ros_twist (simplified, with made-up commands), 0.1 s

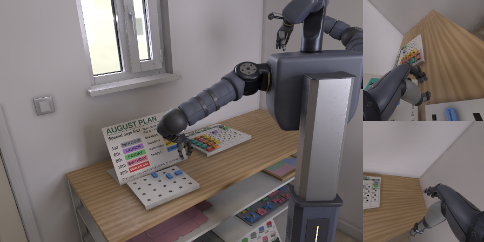R 612 -54 577, 0 0 -100, 100 0 0, 96, tips 15 -12 123, 21 106 124, 4 106 125, -13 107 122, -28 104 102. L 281 498 91, 6 -4 -100, -78 63 -7, 30, tips 15 -24 124, 24 -69 126, 6 -69 125, -10 -40 66, -22 -39 60. Base. Camera -994 406 745, 94 7 -34, 6 -100 -6

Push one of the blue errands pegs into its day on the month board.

right_twist: {linear: {x: 0.000, y: 0.000, z: 0.000}, angular: {x: 0.00, y: 0.00, z: 0.00}}
right_gripper: {position: 0.096}
right_thumb: {thumb_x: 0.000, thumb_y: 0.000, thumb_z: 0.000}
right_index: {index_x: 0.000, index_y: 0.000, index_z: 0.000}
right_middle: {middle_x: 0.000, middle_y: 0.000, middle_z: 0.000}
right_ring: {ring_x: 0.000, ring_y: 0.000, ring_z: 0.000}
right_little: {little_x: 0.000, little_y: 0.000, little_z: 0.000}
left_twist: {linear: {x: -0.189, y: 0.117, z: -0.015}, angular: {x: -0.01, y: -0.02, z: -0.45}}
left_gripper: {position: 0.030}
left_thumb: {thumb_x: 0.000, thumb_y: 0.000, thumb_z: 0.000}
left_index: {index_x: 0.000, index_y: 0.000, index_z: 0.000}
left_middle: {middle_x: 0.000, middle_y: 0.000, middle_z: 0.000}
left_ring: {ring_x: 0.000, ring_y: 0.000, ring_z: 0.000}
left_little: {little_x: 0.000, little_y: 0.000, little_z: 0.000}
cmd_vel: {linear: {x: 0.000, y: 0.000}, angular: {z: 0.00}}
